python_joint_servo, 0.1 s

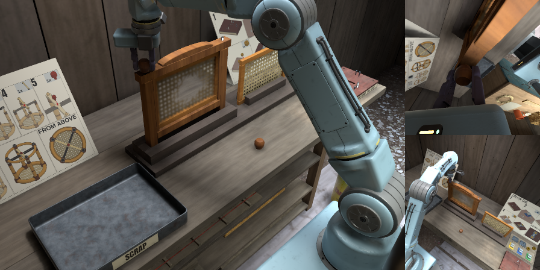R joints -8 34 10 63 -37 101 -150, 625 136 310, 0 1 -100, -70 -71 0, 29. Torso joints 470. Base. Camera -98 618 779, 58 -52 -63, -67 -74 0
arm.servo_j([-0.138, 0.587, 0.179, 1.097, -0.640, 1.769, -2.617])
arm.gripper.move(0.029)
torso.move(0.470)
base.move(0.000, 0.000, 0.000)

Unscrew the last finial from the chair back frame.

arm.servo_j([-0.111, 0.591, 0.220, 1.094, -0.657, 1.765, -2.791])
arm.gripper.move(0.000)
